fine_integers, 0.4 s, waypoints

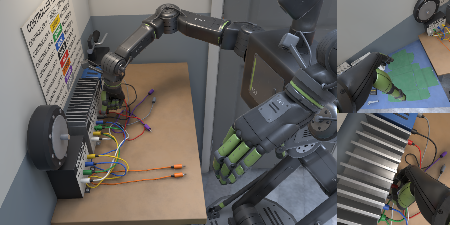R 565 -285 905, 41 41 -82, -29 -79 -54, 0, tips 15 35 106, 18 57 108, 7 45 63, -10 43 56, -22 42 51. L 327 334 1233, 0 0 -100, -100 0 0, 96, tips 15 12 123, 21 -106 124, 4 -106 125, -13 -107 122, -28 -104 102. Base. Camera 548 653 1634, -19 -76 -63, -97 26 -2
56454,-28485,90467,-25330,5363,-4440,34,1454,3536,10562,1842,5670,10824,680,4469,6321,-1010,4276,5585,-2178,4197,5097,32662,33380,123277,22215,-22199,44,9600,1503,1201,12308,2111,-10568,12423,399,-10622,12529,-1255,-10689,12155,-2815,-10438,10222,0,0,0

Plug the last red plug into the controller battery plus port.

57631,-28541,90735,-25308,5642,-4354,51,1984,5580,9282,2348,3534,9320,682,4472,6314,-1061,4232,5614,-2137,4195,5097,32786,33375,123242,22208,-22197,19,9600,1500,1195,12310,2112,-10563,12425,400,-10617,12531,-1257,-10692,12153,-2816,-10435,10223,35,55,5
